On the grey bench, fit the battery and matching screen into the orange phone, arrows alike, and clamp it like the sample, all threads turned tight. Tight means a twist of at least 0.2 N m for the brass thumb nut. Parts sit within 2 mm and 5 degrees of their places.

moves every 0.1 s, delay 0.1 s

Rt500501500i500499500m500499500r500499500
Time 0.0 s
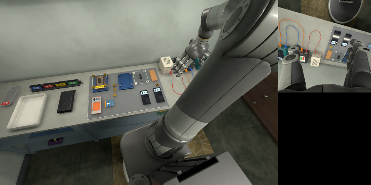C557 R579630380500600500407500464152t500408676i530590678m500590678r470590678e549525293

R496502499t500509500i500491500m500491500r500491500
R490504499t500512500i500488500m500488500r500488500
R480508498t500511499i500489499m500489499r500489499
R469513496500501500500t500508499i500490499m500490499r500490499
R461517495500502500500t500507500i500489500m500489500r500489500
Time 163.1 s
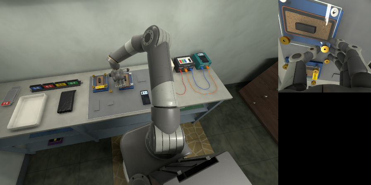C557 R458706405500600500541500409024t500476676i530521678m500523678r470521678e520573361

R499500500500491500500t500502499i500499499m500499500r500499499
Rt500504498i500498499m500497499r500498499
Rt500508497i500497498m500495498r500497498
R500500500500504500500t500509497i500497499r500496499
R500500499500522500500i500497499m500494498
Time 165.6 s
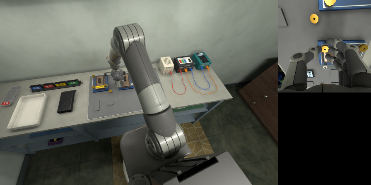C557 R458706405500600500511500599020t500479675i530514676m500522678r470514677e490564347

R499499502501551500500
R500499502500550501500
R500500502500550501500
R500500502500550500500t500507498
R500499501501550499500
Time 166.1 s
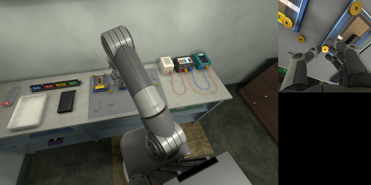C557 R458706405500600500584501555021t500479675i530514676m500522678r470514677e482564343

R501499501501551499500e483504490
R501500501500551500500t500505498m500494498
R501500501500550501500t500502499m500498499
R501499501500546500500t500499500i500501500m500501500r500501500
R501500500500529499500t500498500i500503500m500502500r500503500
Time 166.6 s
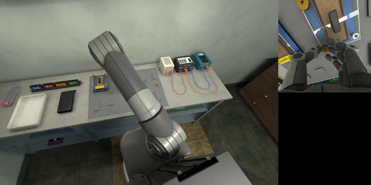C557 R458706405500600500593500462022t500478676i530514676m500523678r470514677e473567337

R501500500500506500500t500497500i500504500m500503500r500504500
R501500500500479500500t500496500i500505500m500504500r500505500
R501500500500459500500t500495500i500508501m500503500r500508501
R500500500500451500500t500496500i500507501m500499500r500507501
R500500500500449500500t500498500i500506501m500498500r500506501
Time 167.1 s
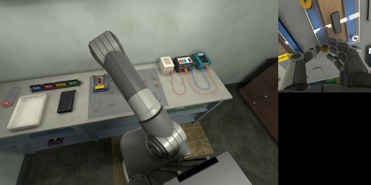C557 R458706406500600500599500487031t500473676i530521677m500527678r470521677e473566337

R500500500500449500500
R500499500500450500500i500502501
R500501500500450500500
R500500500500450500500
R500500500500450500500
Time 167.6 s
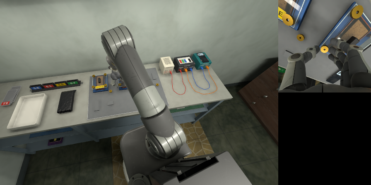C557 R458706405500600501558499581030t500472676i530526678m500525678r470525678e485564344

R500500500500450500500
R500500500499450500500
R500499500499450500500
R501500501500450500500
R501500500500450500500
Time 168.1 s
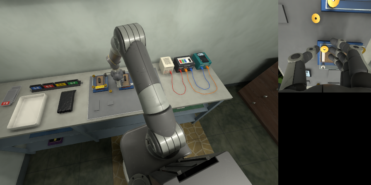C557 R458706406500600500475500597030t500472676i530526678m500525678r470525678e493564348

R500500499500449500500
R500500500500450500500
R500501500500450499500
R500500500500450499500
R500500500499450500500e520506510
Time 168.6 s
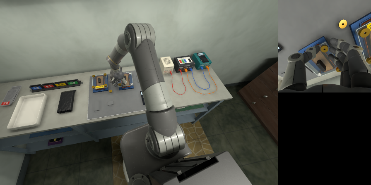C557 R458706405500600501406500533030t500472676i530526678m500525678r470525678e501565352

R500500500499450500500
R501500501500450500500
R500500500500450500500
R500500499500450500500
R500500500500450500500
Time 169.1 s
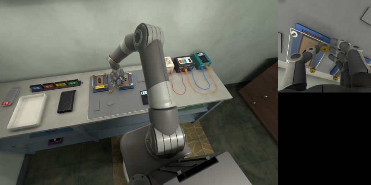C557 R458706406500600500420500440030t500472676i530526678m500525678r470525678e511569357

R500500500500449500500
R500500500500449500500
R500500499500450500500
R500500500500450500500t500504500i500496500m500495500r500497500
R500500500500450500500t500505500i500495500r500496500
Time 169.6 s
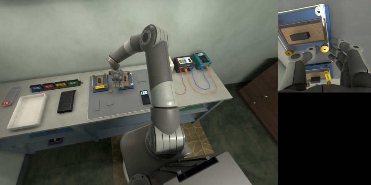C557 R458706405500600500505500400030t500472676i530525678m500525678r470525678e518572360

R500500500500453500500i500495500m500495500
R500500500500471500500t500505500i500496500m500500499r500496500
Rt500501499i500499499m500498499r500501500
R500500500500499500500t500505498i500499499m500496498r500499499
Rt500507497i500497499m500493498r500498499
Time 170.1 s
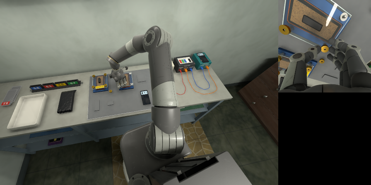C557 R458706406500600500556500417023t500477675i530520677m500523678r470521677e521575361

Rt500508497i500497499m500493498r500497499
R500500500500504500500
R500500500500522500500r500498500e498499499
R500499499500541500500i500499500m500492498
R500499499500549500500
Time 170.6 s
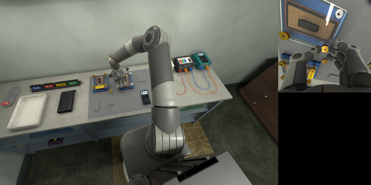C557 R458706406500600500535500406021t500478675i530517677m500522678r470518677e521574361

R500500499500550500500
R500500500500551500500t500507498i500499500
R500500500500551500500
R500500499500550500500
R500499499500550500500m500492498r500499500
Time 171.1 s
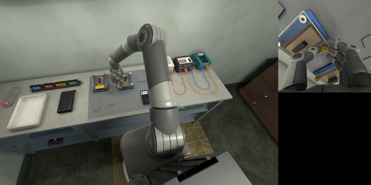C557 R458706406500600500443500418020t500478675i530516677m500522678r470518677e514570358

R500500500500551500500
R499500500500551500500e489496495
R499500500500550500500
R500500500500550500500t500508498
R499500500500551500500i500499500m500492498
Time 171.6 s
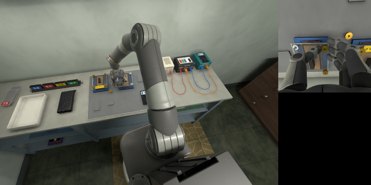C557 R458706406500600500400500502020t500478675i530516677m500522678r470517677e507567355

R499500500500551500500
R499500500501550501500
R499500500501550501500
R499500501500550500500
R499500501500550500500
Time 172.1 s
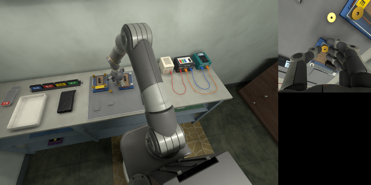C557 R458706405500600500446500584020t500478675i530515677m500522679r470517677e498564351

R500500501500550500500
R500500501500550500500
R500500501500551500500t500508497i500499500m500491497r500499500
R500500501501551500500
R500500501501550500500
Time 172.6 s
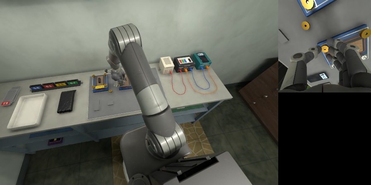C557 R458706405500600500548500587020t500478675i530514677m500522679r470516677e487564345

R500500501500550500500
R500500501500551500500
R500500501500550500500
R501500500501550500500e484503491
R501500500501550500500t500505498m500493498
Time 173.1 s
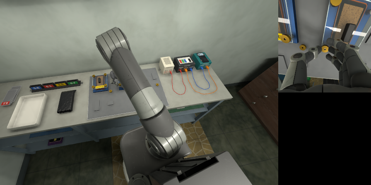C557 R458706406500600500600500509020t500479675i530514676m500522679r470516677e477565339

R501500500500550500500t500502500m500498500
R501500500500547500500t500499500i500501500m500501500r500501500
R500500501500529500500t500498500i500503500m500502500r500503500
Rt500497500i500504500m500502499r500504500
R501500500500501499500t500496500i500505500m500503499r500505500
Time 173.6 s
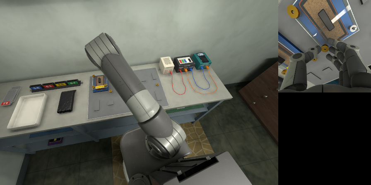C557 R458706406500600501585501447025t500477675i530516676m500525679r470517677e470567336

R500498499t500496500
R499495499m500502500
R500492500t500499500i500505501m500501500r500503501
R501491500i500505501m500499500r500503501
R501491500i500505501r500503501
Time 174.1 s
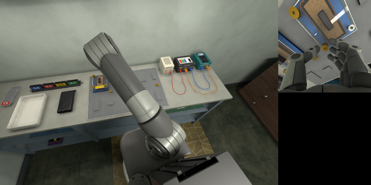C557 R458703406500600501585500447031t500473676i530522677m500527678r470523677e470566334

R500494500t500499500
Rr500502501
hold
Rr500501500
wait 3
R498499499500498500500t500497500i500504500m500502499r500503500
R495499497500494501500
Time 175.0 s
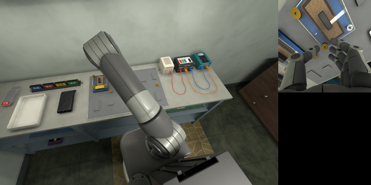C557 R458701405501600501585500447031t500472676i530525678m500526678r470525678e470565333

R492499495500490501500m500502500
R491499495500488500500
R488499493500485499500
R486498492500483500500
R487498493500482500500
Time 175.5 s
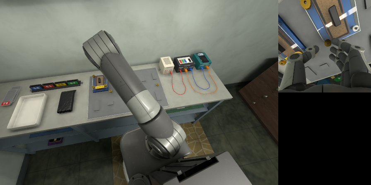C557 R454701403500600501594500465036t500469676i530529678m500528678r470528678e470564332

R488499493500482500500
R487499493500482500500
R486499492499482500500
R487500492500482500500
R487501493500482500500
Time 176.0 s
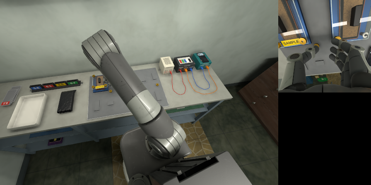C557 R446700399500600500600500499036t500469676i530529678m500528678r470528678e471562332

R487503493500483500500
R487505493500483500500
R489507493500482500500
R491509494499483501500
R494512497499487501500
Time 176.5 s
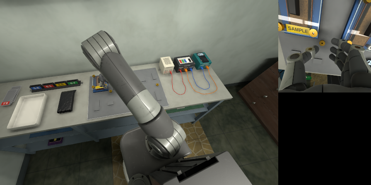C557 R439702395500600500594500534036t500469676i530529678m500528678r470528678e470563332

R497514499500491500500
R499513499
R500508499
R500504500
hold
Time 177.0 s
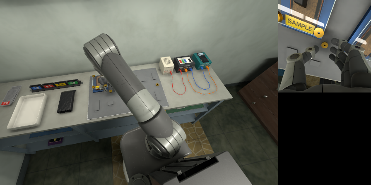C557 R437708394500600500588500547036t500469676i530529678m500528678r470528678e469567334

R500500500
hold
hold
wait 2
R501503500
R501507500
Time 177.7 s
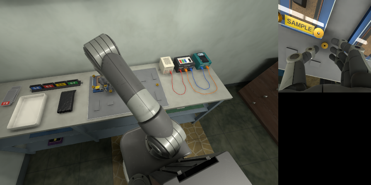C557 R437709394500600500588500547036t500469676i530529678m500528678r470528678e469568335

R500512500
R500514500t500504500i500497500m500496500r500496500
R501512500t500510500i500490500m500495500r500495500
R500508500t500506500m500495500r500495500
Rt500505500i500496500m500495500r500495500
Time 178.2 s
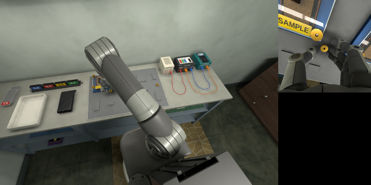C557 R437715394500600500588500547027t500474676i530523678m500525678r470525678e468571336

Rt500498500i500497500m500495500r500495500
Rt500501500i500501500m500499500r500500499
Rt500505499i500499500m500499499r500500499
Rt500508498i500498500m500499499
Rt500506498m500498499r500499500
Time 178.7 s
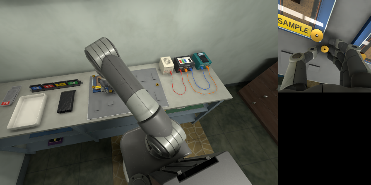C557 R437716394500600500588500547024t500476676i530520678m500523678r470521677e468572337

R501500500m500495499r500498500
Ri500498499
R500498500m500494498
R500496500
R500493500
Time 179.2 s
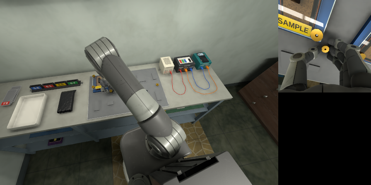C557 R437715394500600500588500547023t500478675i530517677m500524678r470519677e468571336

R500490500
R500487500
R501485500
R501485500
R500486500
